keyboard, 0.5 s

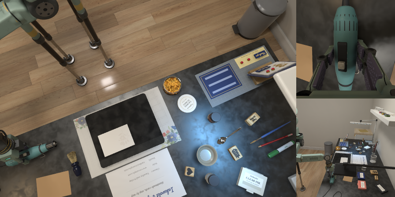R -547 855 -47, -4 96 -28, -37 24 90, 45. Base. Camera 886, -1 97 24, 100 1 0

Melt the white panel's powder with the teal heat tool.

> d8 r50 s2 k7 q5 j7 x9
